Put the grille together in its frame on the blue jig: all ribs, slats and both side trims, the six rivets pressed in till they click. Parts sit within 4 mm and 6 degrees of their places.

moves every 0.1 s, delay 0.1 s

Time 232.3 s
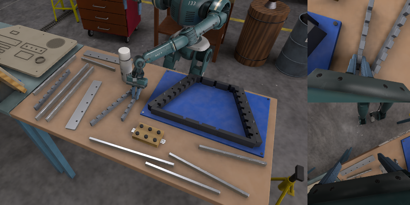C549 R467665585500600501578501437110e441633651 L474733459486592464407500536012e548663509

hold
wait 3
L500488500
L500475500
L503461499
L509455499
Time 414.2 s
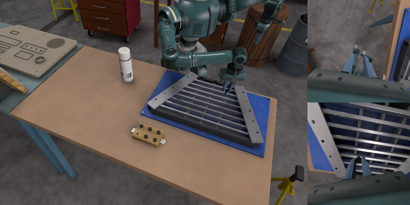C549 R601701449499600500400499502017e528661460 L656686532500600501436500423028e695641595

R550501521
R547504520
R543507518
R531512513
R518514508
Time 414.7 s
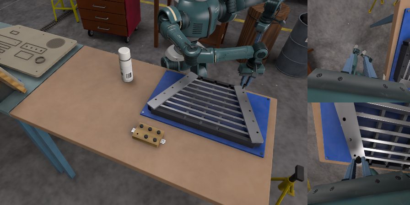C549 R625704459499600500400499502017e551661467 L656686532500600501436500423028e695641595

R507510503
hold
hold
hold
hold
R500506500
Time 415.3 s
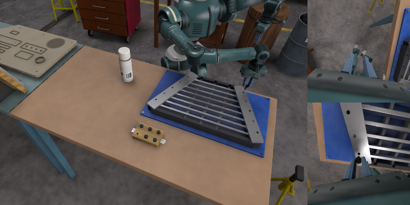C549 R626707460500600500400500502017e552662467 L656686532500600501436500423028e695641595

R500511500500499500500
R499512500
R499510500
R500510500
R500511500
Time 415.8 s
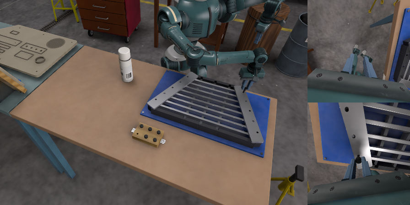C549 R626712460500600500400500501017e552665467 L656686532500600501436500423028e695641595

R500511500
R500510499
R500508500
R500505500
R500503500
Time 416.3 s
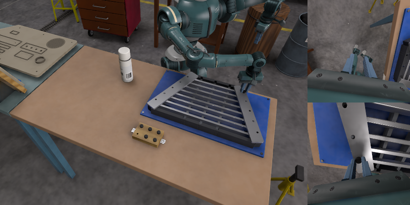C549 R626717460500600500400500501017e552667468 L656686532500600501436500423028e695641595

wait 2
R500507500
R500512500
R500516500
R500520500
hold
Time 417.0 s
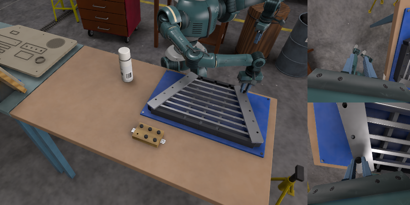C549 R626717460501600499400501501017e552668468 L656686532500600500436500423028e695640595

hold
hold
R500524500
R500526500
R500526500
hold
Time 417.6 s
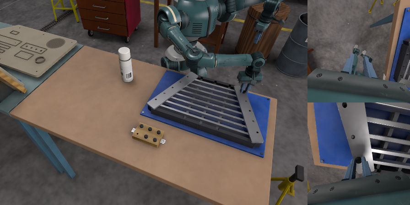C549 R626717460501600499400501501017e552668468 L656686533500600500436500423028e695641595

hold
R500512500
R500500500
R500497500
hold
hold
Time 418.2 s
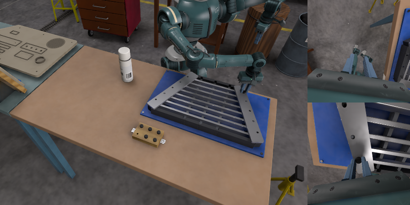C549 R626717460500600500400500501017e551668467 L656686532500600501436500423028e695641595

hold
R500497500500500500517
hold
hold
hold
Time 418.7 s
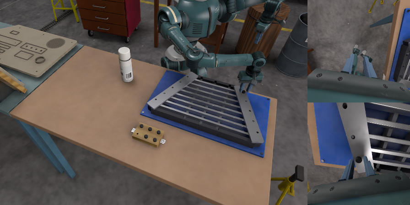C549 R626716459500600500400500502034e551667467 L656686532500600500436500423028e695640595

hold
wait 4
R501501500
hold
hold
hold
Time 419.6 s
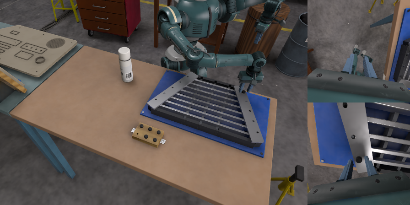C549 R626717460500600500400500501034e552667468 L656686532500600501436500423028e695641595

R498490500
R495480498500497500500
R483483492500491501500
R470492486501485501500
R463497482502482501500
